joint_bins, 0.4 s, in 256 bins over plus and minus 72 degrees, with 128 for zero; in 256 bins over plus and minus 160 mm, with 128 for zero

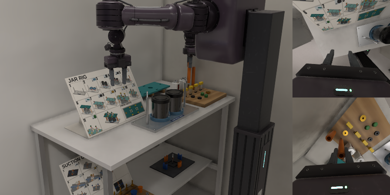R joints 91 51 -118 51 -68 17 45, 550 -503 159, 0 0 -100, -75 66 0, 21. L joints 97 62 -101 114 -83 1 -58, 425 267 243, 0 0 -100, -34 -94 0, 46. Torso joints 865. Base. Camera -566 1230 653, 61 -72 -33, -76 -65 0

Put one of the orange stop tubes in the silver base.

146 138 131 162 115 117 145 16 128 128 128 128 128 128 128 107 129 128 128 128
